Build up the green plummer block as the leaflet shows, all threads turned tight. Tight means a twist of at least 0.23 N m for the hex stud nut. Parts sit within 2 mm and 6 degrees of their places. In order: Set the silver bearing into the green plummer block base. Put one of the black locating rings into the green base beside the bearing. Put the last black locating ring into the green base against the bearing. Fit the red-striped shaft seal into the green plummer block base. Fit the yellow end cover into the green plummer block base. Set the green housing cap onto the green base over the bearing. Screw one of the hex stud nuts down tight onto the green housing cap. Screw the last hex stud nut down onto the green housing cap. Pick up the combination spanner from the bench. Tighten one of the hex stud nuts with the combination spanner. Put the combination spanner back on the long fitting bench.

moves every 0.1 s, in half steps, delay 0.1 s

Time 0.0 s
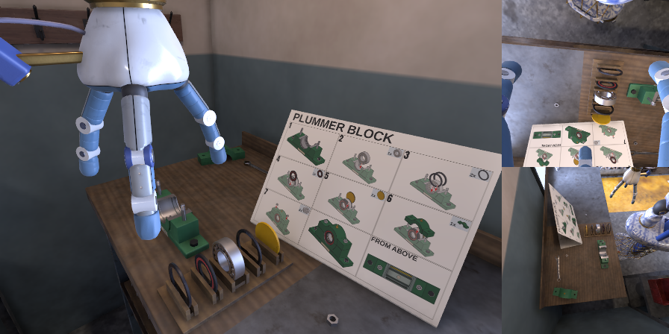C526 R474533316500600501476500597142t500418647i571541647m429541647e406474273

hold
B501504503
B502511509
B503517514
B502515513
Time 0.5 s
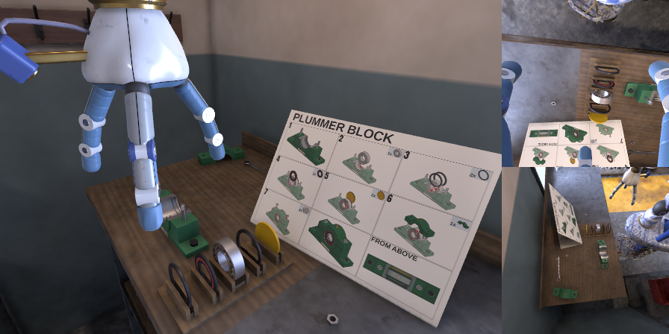C526 R473533320500600501474499597142t500418647i571541647m429541647e405474275

hold
B500501501
B500501500
B501503502
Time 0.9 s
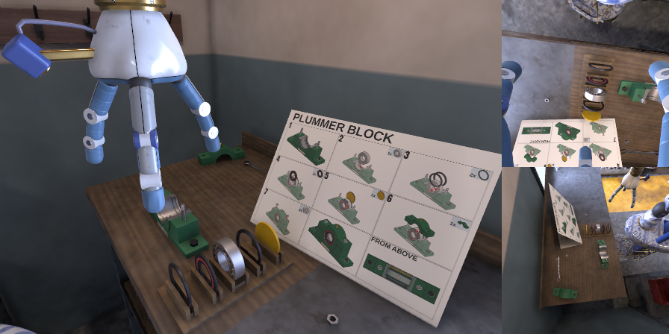C526 R472533325500600501472500596142t500418647i571541647m429541647e405474279

B501504503
B501504503
B501505504
B501506505
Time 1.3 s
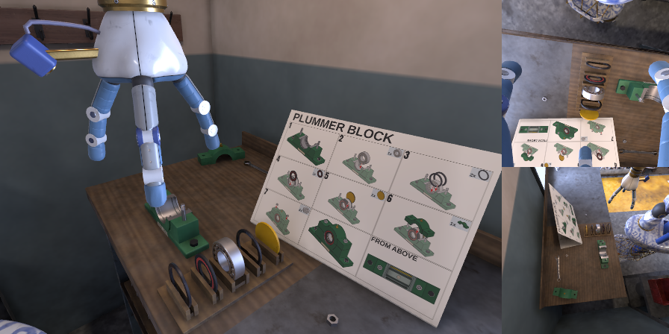C526 R472533327500600501472500596142t500418647i571541647m429541647e405474281

B501507506
B501507506
B501508507
B502509507
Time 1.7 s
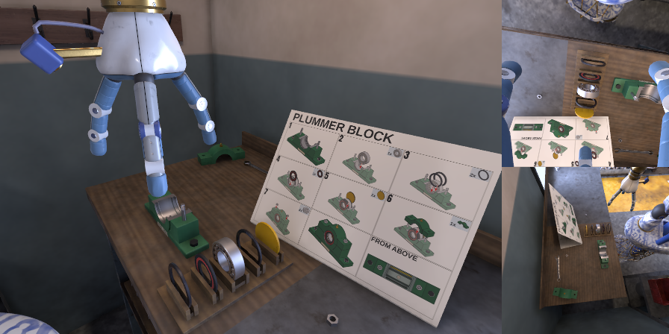C526 R470533332500600501470500595142t500418647i571541647m429541647e404474284

B502509507
B502509508
B501510508
B501511508
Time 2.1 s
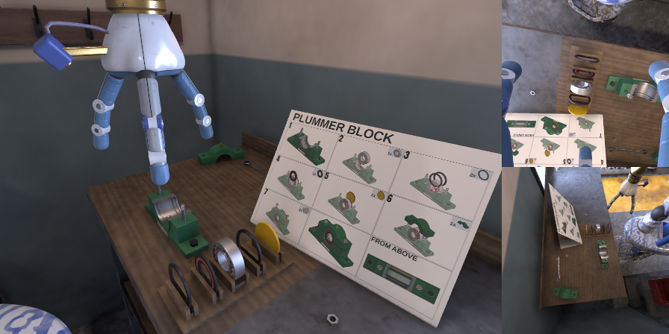C526 R469533338500600501468500595142t500418647i571541647m429541647e404474289

B502511509
B502510509
B502510509
B502511509
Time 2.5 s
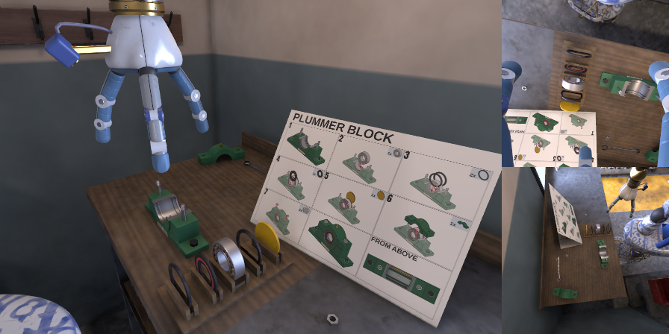C526 R466533345500600500465500594142t500418647i571541647m429541647e403474294

B502511508
B502510508
B502509508
B501510508
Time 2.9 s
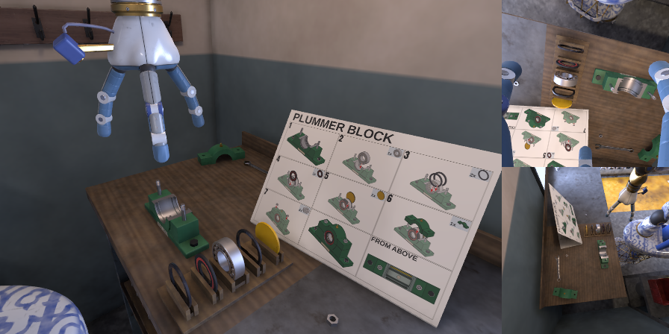C526 R464533351500600501463500593142t500418647i571541647m429541647e402474299

B501510508
B501509507
B502508507
B502507506
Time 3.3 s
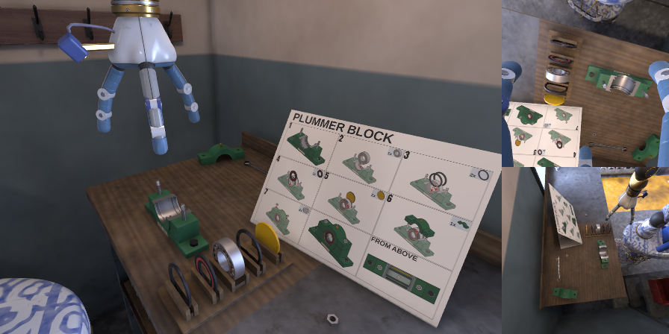C526 R462533357500600501461500592142t500418647i571541647m429541647e401474303

B501507506
B501506505
B501505504
B501504504
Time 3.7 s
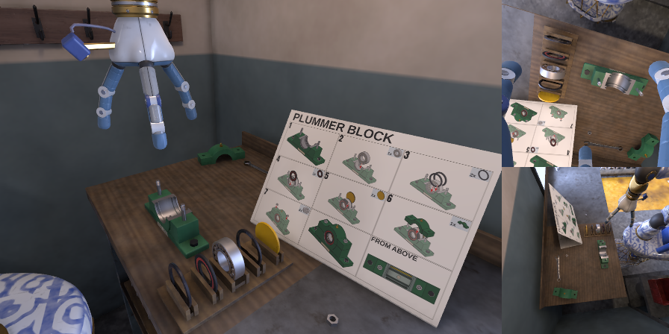C526 R460533361500600501459500591142t500418647i571541647m429541647e400474306

B500504503
B500503502
hold
hold
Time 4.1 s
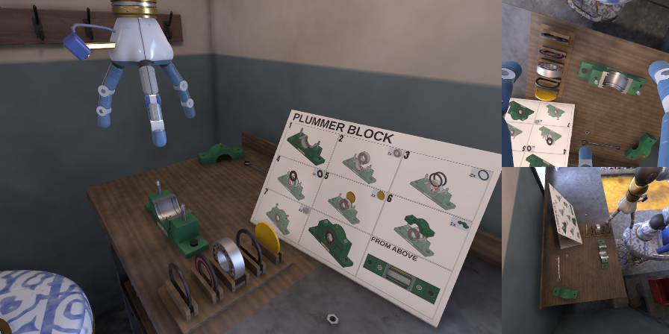C526 R459533363500600500459500591142t500418647i571541647m429541647e399474308

hold
hold
hold
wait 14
R500500500500454500500
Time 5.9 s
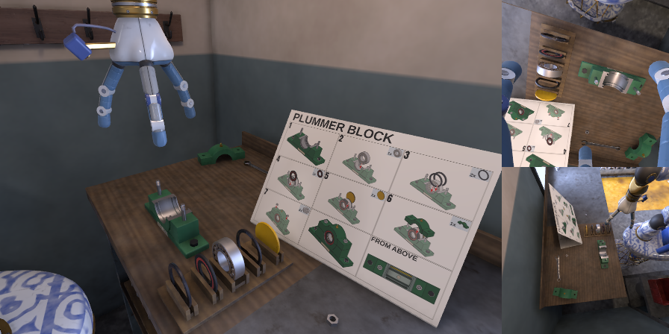C526 R459533363500600501459500591142t500418647i571541647m429541647e399474308

R500500500500406500500
R500500500500390500500
R500500500500390500500
R500500500500390500500
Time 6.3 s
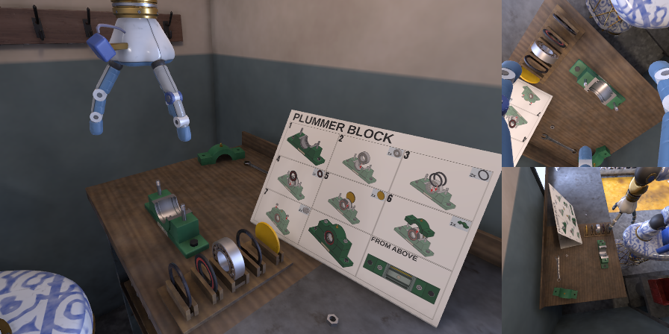C526 R459533363500600501417500556142t500418647i571541647m429541647e399474308

R500498500500396500500
R500498500500436500500
R500500500500478500500
hold
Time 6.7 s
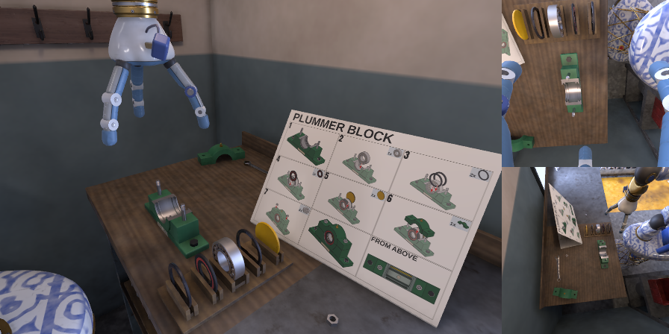C526 R459533363500600500401500490142t500418647i571541647m429541647e400474308

hold
B500500501
B501500507
B503500520
B506500534
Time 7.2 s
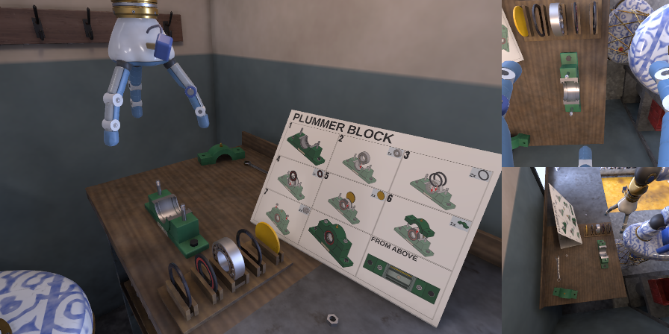C526 R459533364500600500401500488142t500418647i571541647m429541647e400474308

B508500547
B509500557
B510500566
B511500572
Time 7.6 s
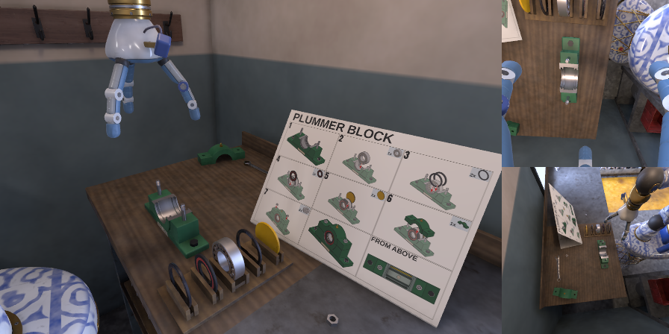C526 R452533374500600500403500475142t500418647i571541647m429541647e401474312

B512500574
B512500573
B511500569
B510500563
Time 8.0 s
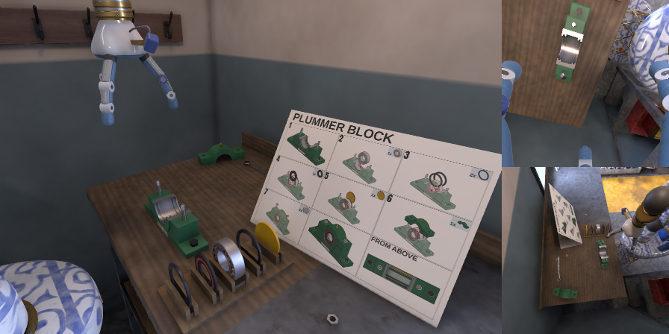C526 R439533390500600500411500454142t500418647i571541647m429541647e403474317

B509500555
B507500543
B505500530
B502500516
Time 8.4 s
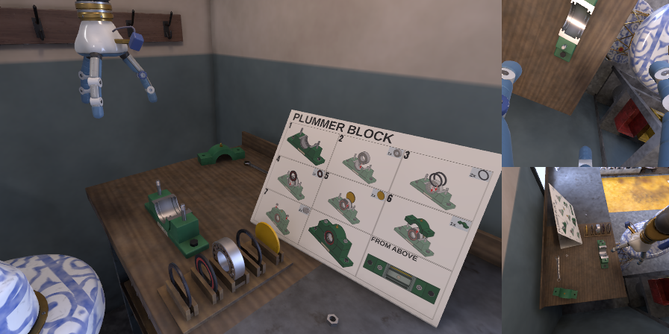C526 R426533400500600500420500440142t500418647i571541647m429541647e403474322

hold
hold
hold
hold
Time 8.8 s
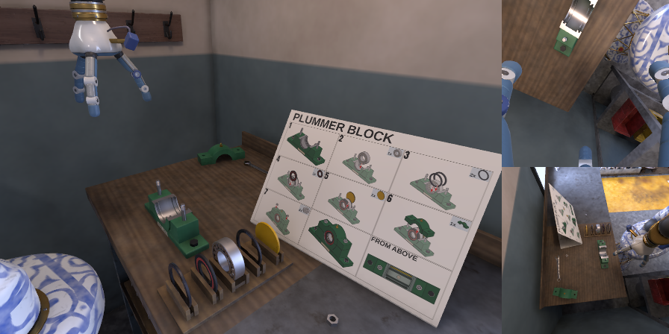C526 R424533401500600500422500438142t500418647i571541647m429541647e403474323

hold
R514500491500514500500t500503500i498499500m502499500
R531500480500530500500t500508500i493496500m507496500
R545498470500542500500t500512500i490494500m510494500
R549498467500550500500t500510500i491495500m509495500
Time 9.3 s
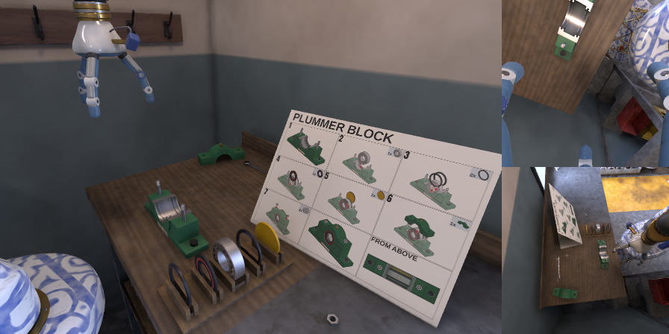C526 R427533399500600500415500447140t500422647i568539647m432539647e402474321

R554500464500554500500t500508500i491495500m509495500
R554500464498554500500t500506500i491495500m509495500
R554500464498554498500t500505500i491495500m509495500
R554500466500552498500t500505500i491495500m509495500
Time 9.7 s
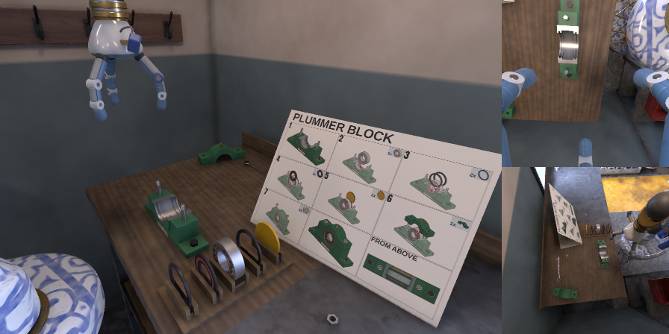C526 R438533391499600501401499483113t500435647i555532647m445532647e402474319

R552498464500552500500t500507500i491495500m509495500
R554498464498554500500t500508500i491495500m509494500
R554500466498552500500t500508500i490494500m510494500
R554500466500552498500t500508500i490494500m510494500
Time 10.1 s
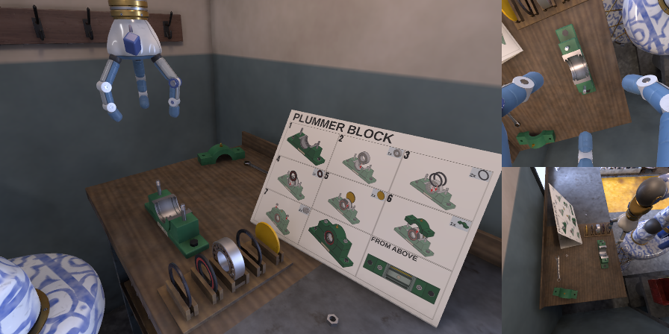C526 R450533384500600501403499524091t500443647i544526647m456526647e402474318

R554500464500552498500t500508500i490494500m511494500
R552500464498552500500t500508500i489494500m511494500
R554500464498554500500t500511499i490494499m506497499
R554500464498554500500t500512499i495497499m505497499
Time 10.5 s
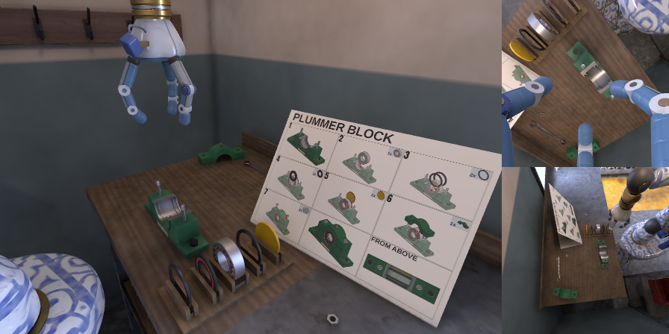C526 R462533376500600501420499560065t500453647i532519647m468518647e404474319

R552500466500552498500t500512500i497498500m504498500
R554500466500552498500t500502500i496498499m504498499
R552504466500552500500t500509498i485491495m515491495
R552512466498554500500t500504500i500500501m501500500
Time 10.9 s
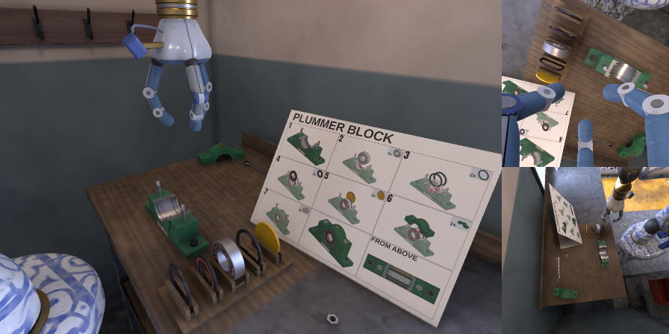C526 R474533368500600501450499586047t500466647i526515646m474515646e407474322

R547524469498552498500t500509498i493496498m507496498
R540536473500552498500t500500501i507504502m493504502
R533546478500552500500
R526554483500554500500m494503502
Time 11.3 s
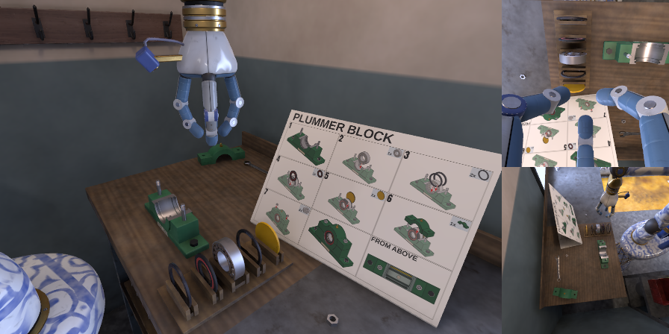C526 R484538362500600500488500599033t500473645i520511645m480512645e412475325

R519558486498554498500
R515560489498552498500
R512562492500552498500
R507562495500552500500
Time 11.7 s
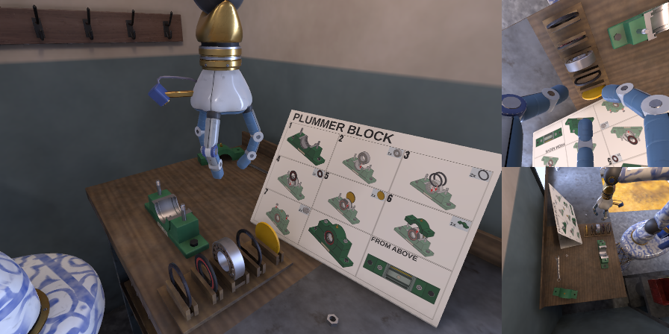C526 R489550358500600500528500596044t500470646i525515646m474515647e415476327

R505562495500554500500
R505562497500554498500
R502558498500550498500
R500550500500542500500
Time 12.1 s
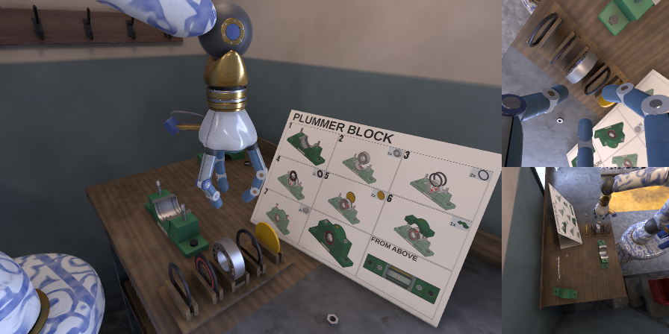C526 R490564357500600500564500577044t500470646i526515646m474515647e418477330

R500532500500526500500
hold
hold
hold
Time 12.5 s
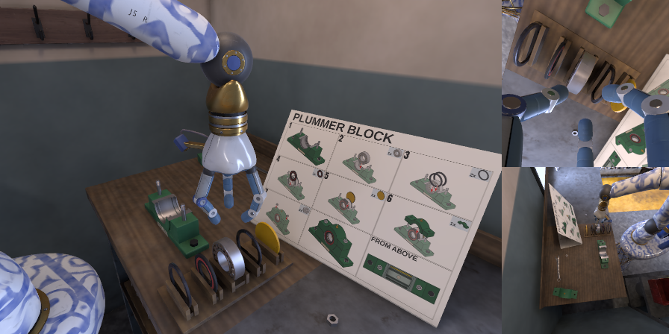C526 R490572357500600500578500562044t500470646i526515646m474515647e421477332

R500514498
R499530496
R499540494
R499542494
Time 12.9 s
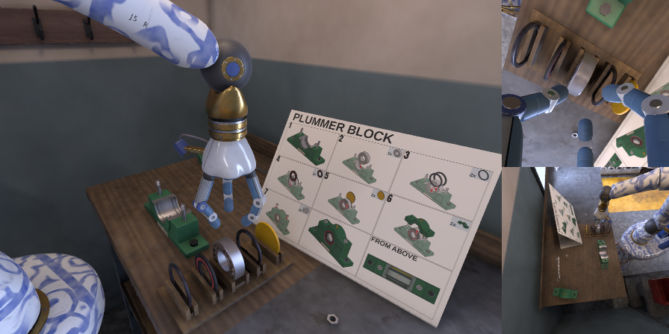C526 R490575357500600500578500562044t500470646i526515646m474515647e421478332

R501540496
R500536498
R500530500
R498528500
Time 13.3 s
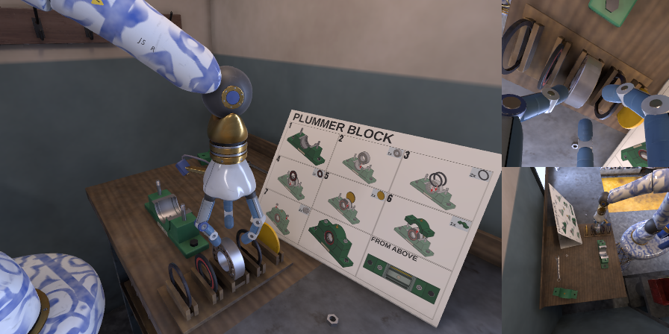C526 R490584356500600500578500562044t500470646i526515646m474515647e425479335

R498526500
R500524500
R500514500
hold
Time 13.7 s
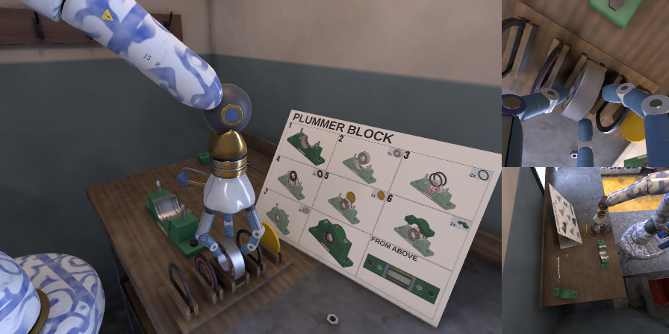C526 R490589356500600500578500562044t500470646i526515646m474515647e427480337

hold
Rt500503500i498499500m503499500
Rt500505500i496498500m504498500
Rt500505500m504497500
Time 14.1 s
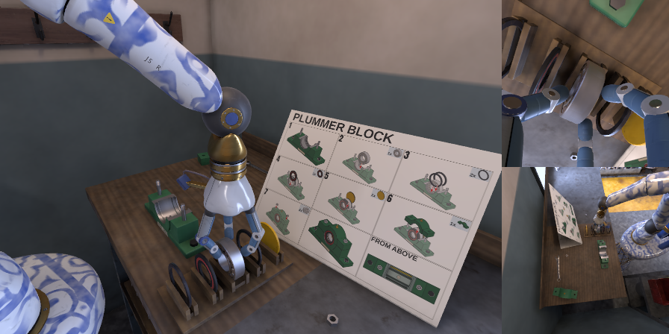C526 R490590356500600500578500562041t500472647i525514646m475514647e427480337

Rt500505500i496498500m504497500
Rt500501500i496498500m504497500
Rt500499500i496498500m505498500
Ri496497500m501500500
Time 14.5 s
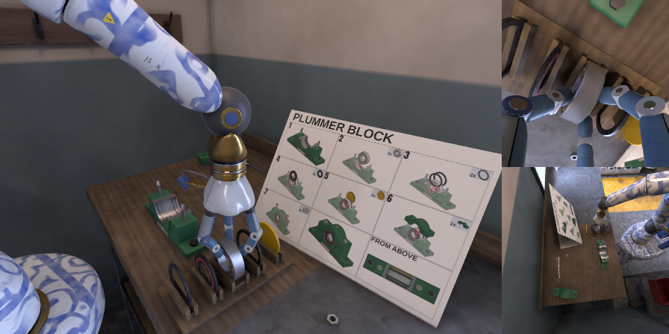C526 R490590356500600500578500562032t500475647i520512647m480512647e427480337

Ri496497500
Ri496497500
Rt500502499i499498499m502498499
Rt500508497i492495496m509494496
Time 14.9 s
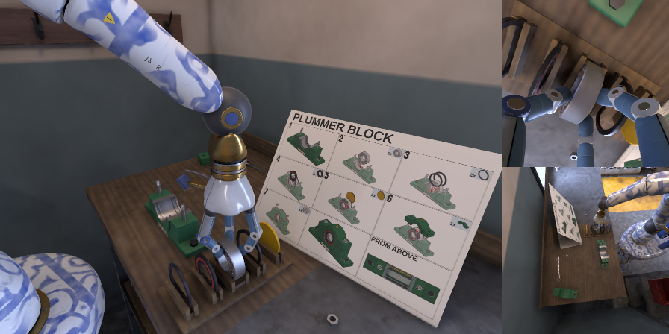C526 R490590356500600500578500562030t500474647i517511647m480512647e427480337

Rt500513495i486491492m516490492
R500498500t500516493i482489489m518489490
R500482500t500516493i488489492m512490493
R500464500t500518492i494489495m505490496
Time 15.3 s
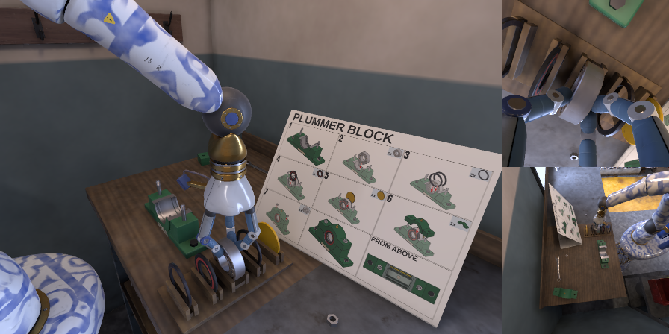C526 R490590356500600500578500562016t500475646i507509642m492509642e427480337

R500448500t500517493i492491494m508491494
R500434500
R497428505
R492428511
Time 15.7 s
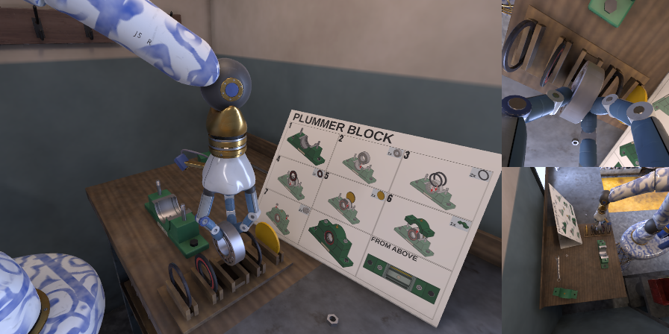C526 R490578356500600500578500562016t500475646i506509643m493509642e423478333

R482430521
R469436534
R455452550
R444468564
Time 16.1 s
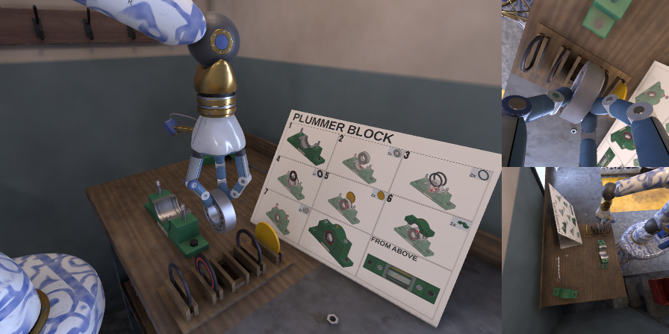C526 R485564362500600500578500562016t500475646i506509643m493509642e416476329

R439484571
R434494574
R432498576
R432500576502500500500
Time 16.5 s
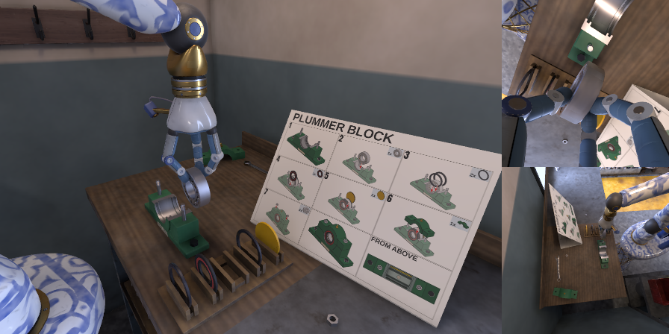C526 R471562378500600500578500562016t500475646i506509643m493509642e412475328

R437504571
R442510564
R452524554
R465534540
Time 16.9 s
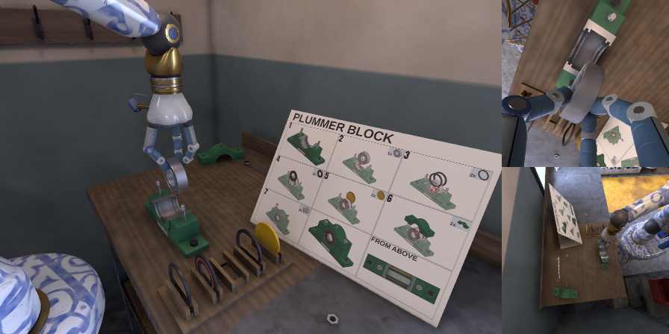C526 R457564393501600500578500562016t500475646i506509643m493509642e411476331

R482538519
R493532505
R500518500
hold
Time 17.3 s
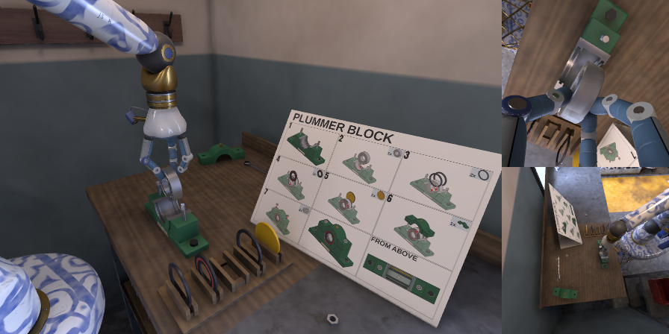C526 R454572397500600500578500562016t500475646i506509643m493509642e412476335

R500496498
hold
hold
hold
R498510500497502504500
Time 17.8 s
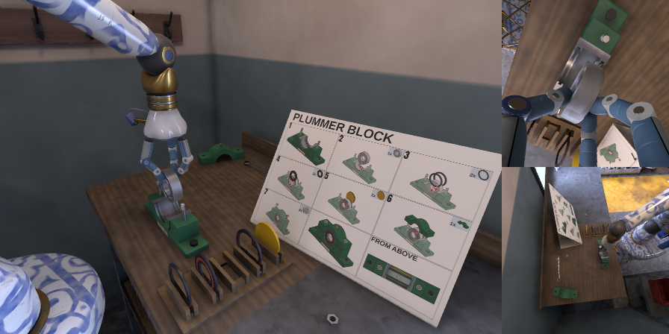C526 R454573397500600501578500562016t500475646i506509643m493509642e412476335

R496522499494502507500
R496530499494500507500
R498530500494500507500
R498530500
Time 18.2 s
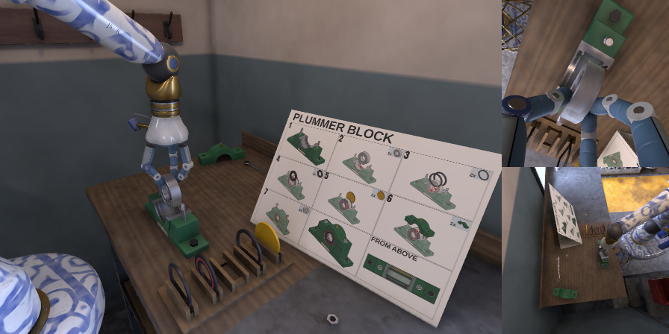C526 R453577397496600498579504562016t500475646i506509643m493509642e414478339

R500528500
R498522500
R500516500
R500518498t500512495i493491495m507491495
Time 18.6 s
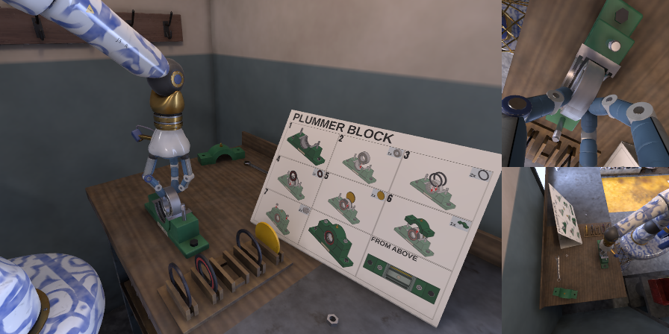C526 R453583397495600496579507561013t500478645i506508642m494509642e416479343

R500524498
R500524498t500510497i492490494
hold
hold
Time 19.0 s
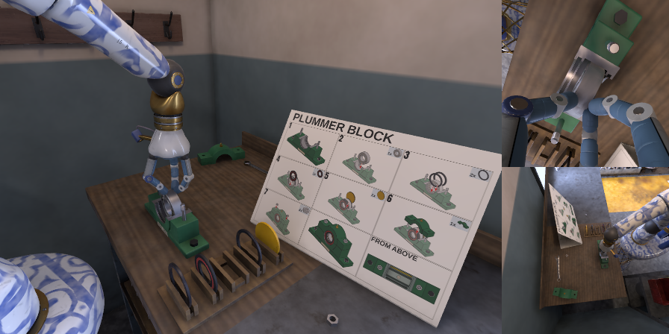C526 R453584397494600496579507561012t500483642i505510643m494510643e417479343

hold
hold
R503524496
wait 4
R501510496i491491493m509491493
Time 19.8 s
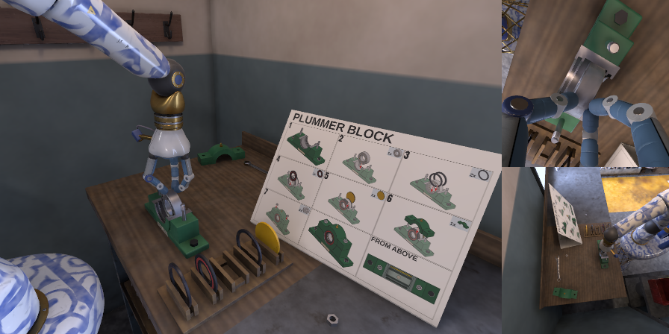C526 R453583397494600496579507562012t500483642i505511643m494511643e417479343

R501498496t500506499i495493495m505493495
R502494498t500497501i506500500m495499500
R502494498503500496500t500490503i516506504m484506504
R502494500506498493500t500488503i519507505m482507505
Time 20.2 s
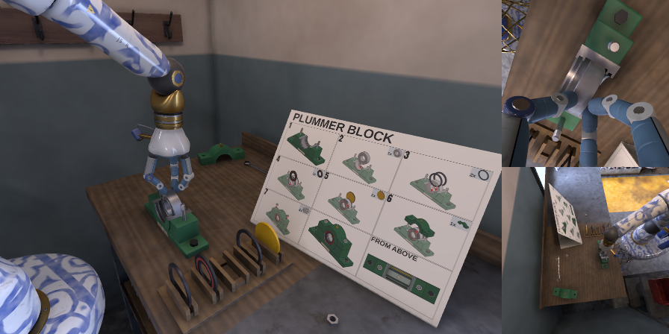C526 R453583397494600496579507561012t500482644i507509642m493509642e416479343

R504496501508498489500t500491502i515504503m483505503
R502500500506498493500m492501501
Rm497500500
hold
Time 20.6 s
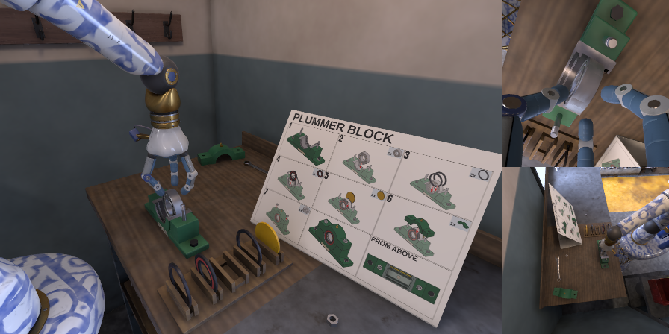C526 R454582397499600500578500562043t500470647i525514647m474515647e414478340

hold
hold
R502508500
R502518500500500498500
R502524500
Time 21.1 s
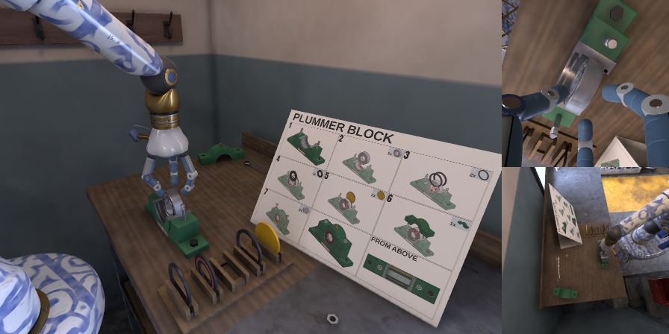C526 R454583397500600500578500563044t500470647i526515647m474515647e415478340

R500522500
hold
hold
R500500498
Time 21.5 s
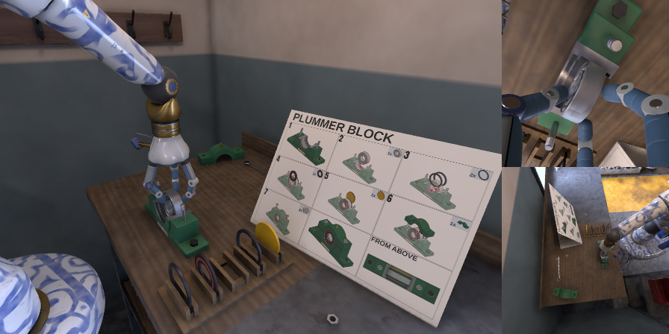C526 R454587397500600500578500563044t500470647i526515647m474515647e416479342

hold
Rt500503500i498499500m502499500
Rt500505500i496498500m504498500
Rt500505500i496498500m504498500
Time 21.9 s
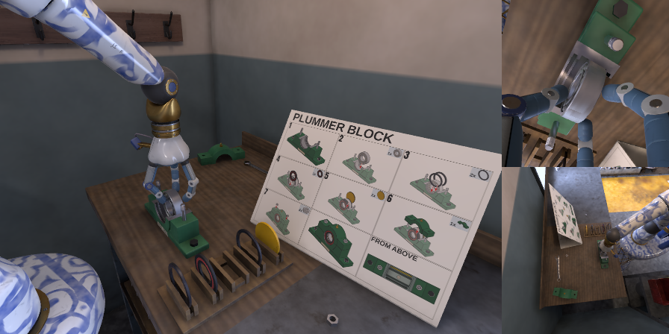C526 R454587397500600500578500563043t500471647i526514647m474515647e416479342

Rt500505500i496498500m504498500
Rt500505500i496498500m504498500
Rt500499500i496498500m504498500
Ri500499500m504497500
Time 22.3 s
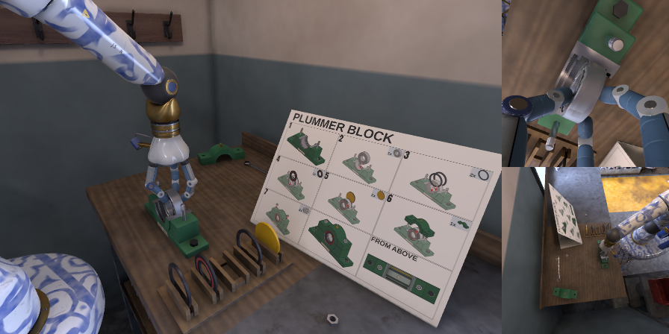C526 R454587397500600500578500563033t500476647i521512647m479513647e416479342

Ri501500500m504497500
Rm505497500
Rt500505499i494496498m504497498
Rt500511496i487492494m511493494
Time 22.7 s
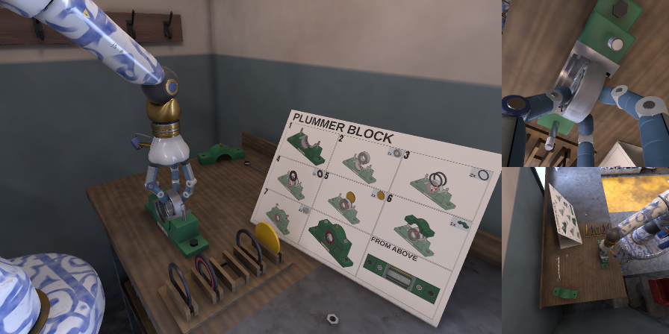C526 R454587397500600500578500563032t500474647i521512647m482511647e416479342

Rt500516493i481489490m516489489
Rt500516493m515489490
Rt500517493i491490495m510489494
Ri497490497m505489496
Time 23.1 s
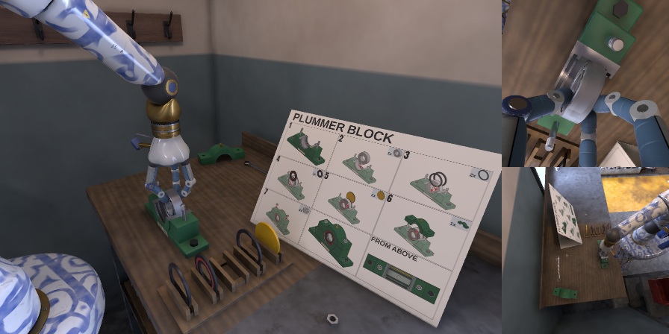C526 R454587397500600500578500563017t500476646i508510642m492510642e416479342

Ri498489497m504488496
Rm503488496
Ri498488497m503487496
R498496500
R495492497t500518492i499488497m502487496
R495498497
